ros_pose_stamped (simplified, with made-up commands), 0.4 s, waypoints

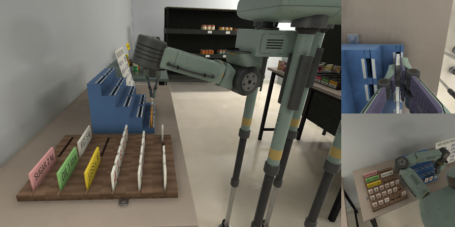R 561 -280 65, 0 0 -100, -100 0 0, 5. Base. Camera 540 790 400, -6 -92 -38, -100 6 3
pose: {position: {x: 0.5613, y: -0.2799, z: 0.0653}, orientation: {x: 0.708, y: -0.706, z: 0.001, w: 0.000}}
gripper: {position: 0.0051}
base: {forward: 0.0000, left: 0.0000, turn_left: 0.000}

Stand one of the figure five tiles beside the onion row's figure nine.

pose: {position: {x: 0.5619, y: -0.2798, z: 0.0502}, orientation: {x: 0.708, y: -0.706, z: 0.001, w: 0.000}}
gripper: {position: 0.0000}
